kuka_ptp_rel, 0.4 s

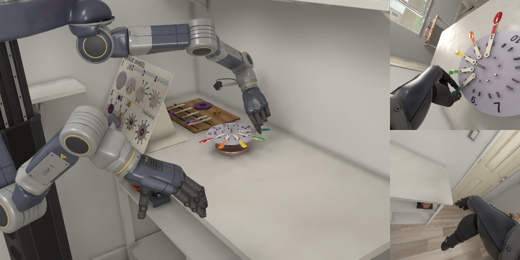R joints 2 42 -9 87 31 -92 -19, 568 -68 1009, 1 13 -99, 77 63 9, 96, tips 15 -12 123, 21 106 124, 4 106 125, -13 107 122, -28 104 102. L joints 48 85 125 47 102 88 19, 379 614 872, 25 16 -95, -57 82 -2, 0, tips 15 -35 124, 16 -58 126, 7 -43 68, -10 -40 60, -20 -38 56. Torso joints 617. Base. Camera 1067 -600 1496, -57 71 -41, 80 60 -7

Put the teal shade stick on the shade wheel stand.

L: PTP_REL {A1 -0.17, A2 0.57, A3 -0.16, A4 0.56, A5 -0.15, A6 0.39, A7 -0.02}
L: GRIP(5.6)
L: SET_thumb({thumb_x -0.2, thumb_y 2.6, thumb_z 0.2})
L: SET_index({index_x -0.3, index_y -4.1, index_z 0.3})
L: SET_middle({middle_x 0.0, middle_y 0.0, middle_z 1.1})
L: SET_ring({ring_x 0.1, ring_y 0.1, ring_z 0.9})
